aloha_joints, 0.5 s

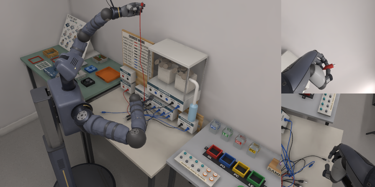R joints 112 63 -106 132 -88 83 -16, 414 -201 1030, 18 60 -78, 0 -79 -61, 9, tips 18 30 106, 18 64 108, 7 43 74, -10 40 66, -22 39 60. L joints 137 25 -77 75 -117 53 -36, 554 15 1678, 50 -85 17, -86 -50 0, 0, tips 18 -36 105, 19 -57 107, 6 -45 63, -10 -43 56, -22 -42 51. Torso joints 702. Base. Camera -143 -1209 2133, 39 69 -61, 88 -48 1
[2.396, 0.432, -1.341, 1.316, -2.036, 0.921, -0.623, 0.00, 0.018, -0.036, 0.105, 0.019, -0.057, 0.107, 0.006, -0.045, 0.063, -0.010, -0.043, 0.056, -0.022, -0.042, 0.051, 1.952, 1.105, -1.843, 2.302, -1.527, 1.452, -0.282, 0.09, 0.018, 0.030, 0.106, 0.018, 0.064, 0.108, 0.007, 0.043, 0.074, -0.010, 0.040, 0.066, -0.022, 0.039, 0.060, 0.702, 0.000, 0.000, 0.000]

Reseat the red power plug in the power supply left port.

[2.396, 0.432, -1.341, 1.316, -2.036, 0.922, -0.624, 0.00, 0.022, -0.060, 0.089, 0.025, -0.033, 0.088, 0.006, -0.045, 0.063, -0.010, -0.043, 0.056, -0.022, -0.042, 0.051, 1.952, 1.105, -1.843, 2.303, -1.528, 1.452, -0.282, 0.10, 0.017, 0.030, 0.106, 0.017, 0.064, 0.108, 0.007, 0.043, 0.074, -0.010, 0.040, 0.066, -0.021, 0.039, 0.059, 0.702, 0.000, 0.000, 0.000]
